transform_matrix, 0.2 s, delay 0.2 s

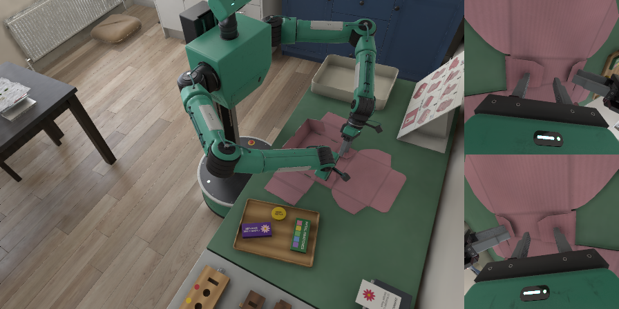R 621 -54 34, -3 47 -88, 7 -88 -47, 50. L 611 69 35, 3 -48 -88, 6 -88 48, 50. Base. Camera 944 -818 1135, -49 40 -77, 72 68 -11
right matrix: 0.997 0.069 -0.032 0.621 0.077 -0.880 0.468 -0.054 0.004 -0.469 -0.883 0.034; gripper: 0.050
left matrix: 0.998 0.058 0.034 0.611 0.067 -0.877 -0.476 0.069 0.002 0.477 -0.879 0.035; gripper: 0.050
base: 0.000 0.000 0.000

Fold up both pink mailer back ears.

right matrix: 0.997 0.069 -0.032 0.622 0.076 -0.915 0.396 -0.067 -0.002 -0.398 -0.918 0.055
left matrix: 0.998 0.063 0.025 0.611 0.067 -0.914 -0.400 0.082 -0.002 0.401 -0.916 0.057
